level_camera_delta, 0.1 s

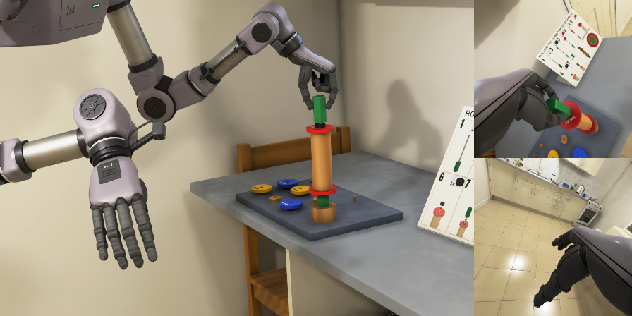R -163 394 1108, 23 97 -7, 7 -9 -99, 96, tips 15 -12 123, 26 105 124, 5 106 125, -16 106 122, -40 102 103. L 169 325 1800, 0 100 1, -100 0 0, 13, tips 14 -26 124, 22 -64 125, 5 -43 68, -11 -40 61, -27 -38 55. Base. Camera 623, -2 24 97, 100 7 0

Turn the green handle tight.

R500500501500500500500 L500500499499557500487t502487497i499511496m500500498r500499498l500500499 B500500500
